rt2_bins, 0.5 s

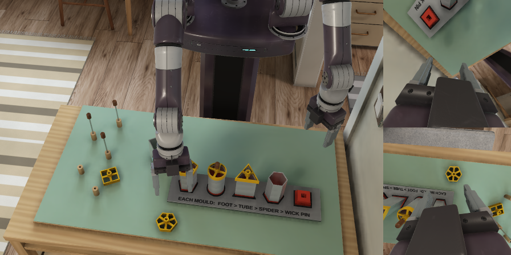R 641 -98 986, 27 7 -96, 28 -96 1, 80. L 432 295 1043, 0 0 -100, -76 -65 0, 69. Base. Camera 1287 50 2018, -64 -10 -76, -15 99 0

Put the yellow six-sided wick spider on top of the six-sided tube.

0 162 118 90 132 123 179 38 128 128 128 128 128 128 67 128 128 128
